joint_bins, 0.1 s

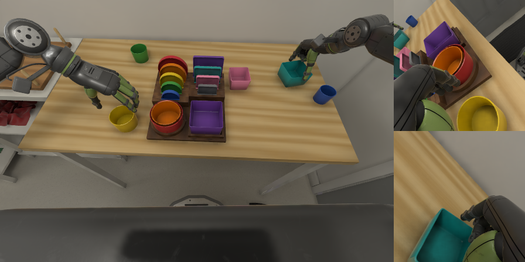R joints 91 58 -104 73 92 -41 4, 610 -391 62, 0 1 -100, 98 19 0, 66, tips 15 -9 124, 15 99 126, 6 43 74, -10 40 66, -22 39 60. L joints 69 65 -67 104 115 -76 -61, 405 236 98, 0 -1 -100, 9 100 -1, 93, tips 15 7 124, 21 -102 125, 4 -101 125, -12 -102 121, -28 -101 104. Torso joints 408. Base. Head -1 61. Camera 89 -1 509, 49 -1 -87, -1 -100 0

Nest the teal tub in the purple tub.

127 128 128 127 128 129 128 113 128 128 128 128 128 128 128 128 128 128 128 128 128 128 128 128 128 128 128 128 128 128 247 128 128 128 128 128 128 128 128 128 128 128 128 128 128 128 128 128 128 128 128 128
